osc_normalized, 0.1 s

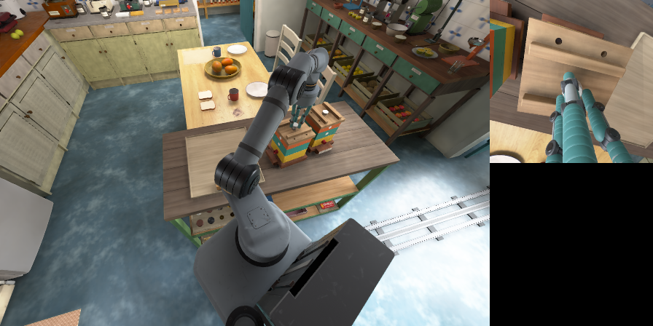R 340 -505 244, 0 0 -100, -66 75 0, 28. Base. Head -41 55. Camera -5 121 866, 43 -38 -82, -65 -76 0

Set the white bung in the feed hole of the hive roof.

[-0.001, 0.001, -0.020, 0.000, 0.000, 0.000, 0.98, 0.000, 0.000, 0.000, 0.000, 0.000]
